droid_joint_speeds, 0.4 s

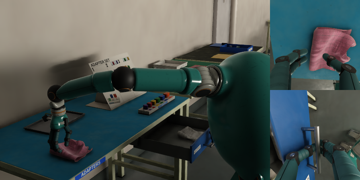R joints 57 58 -92 138 3 -74 -94, 299 -133 673, 43 19 -88, -81 -34 -48, 0, tips 0 -2 142, 12 9 146, -12 9 146. L joints 68 100 -75 55 -60 72 -95, 396 710 854, 2 -3 -100, 44 -90 3, 40, tips 0 29 146, 12 -27 146, -12 -28 147. Torso joints 425. Base. Camera -881 1237 1481, 78 -56 -28, -59 -81 -2

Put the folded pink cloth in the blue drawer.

[0.00, 0.00, 0.00, 0.00, 0.00, 0.00, 0.00, 1.00, 0.000, 0.000, 0.000, 0.000, 0.000, 0.000, 0.000, 0.000, 0.000, -0.13, -0.07, -0.03, 0.01, 0.08, -0.15, 0.02, 0.68, 0.000, 0.000, 0.000, 0.000, 0.000, 0.000, 0.000, 0.000, 0.000, 0.000, 0.000, 0.000, 0.000]
